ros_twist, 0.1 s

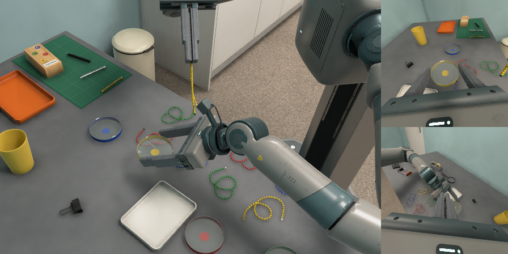R 520 186 300, 6 81 -59, 100 -8 -1, 3. L 611 254 84, 69 -45 -56, -55 -84 0, 89. Camera 653 842 780, -14 -67 -73, -98 17 4

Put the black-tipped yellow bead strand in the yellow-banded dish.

right_twist: {linear: {x: 0.096, y: 0.060, z: 0.048}, angular: {x: 0.00, y: 0.00, z: 0.00}}
right_gripper: {position: 0.004}
left_twist: {linear: {x: -0.064, y: -0.039, z: 0.024}, angular: {x: 0.00, y: -0.01, z: -0.07}}
left_gripper: {position: 0.083}
